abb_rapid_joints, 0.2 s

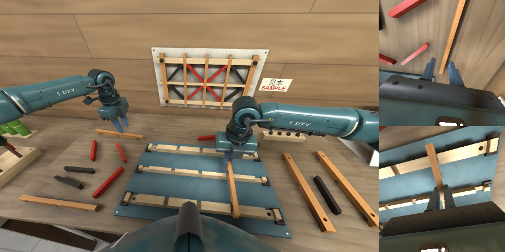R joints 88 43 -89 121 -92 90 84, 373 -138 62, 0 0 -100, -10 -99 0, 11. L joints 96 46 -97 79 -85 88 -68, 540 293 79, -1 -1 -100, 98 -18 -1, 32. Torso joints 324. Base. Head 0 40. Camera 114 0 441, 77 0 -64, 0 -100 0
T_ROB_R: MoveAbsJ [87.8,43.1,-89.3,120.9,-92.0,90.3,83.8], vmax, fine, tool0;
T_ROB_R: g_MoveTo 11.3;
T_ROB_L: MoveAbsJ [95.6,46.1,-97.4,78.7,-84.6,87.6,-68.0], vmax, fine, tool0;
T_ROB_L: g_MoveTo 31.8;
Set_torso [323.5];
Set_base [0.0,0.0,0.0];
Set_head [-0.1,40.0];

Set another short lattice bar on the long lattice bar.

T_ROB_R: MoveAbsJ [87.7,43.1,-89.4,121.0,-92.2,90.1,83.9], vmax, fine, tool0;
T_ROB_R: g_MoveTo 0.4;
T_ROB_L: MoveAbsJ [95.3,45.0,-97.3,73.8,-85.1,87.7,-72.2], vmax, fine, tool0;
Set_head [-0.2,39.9];
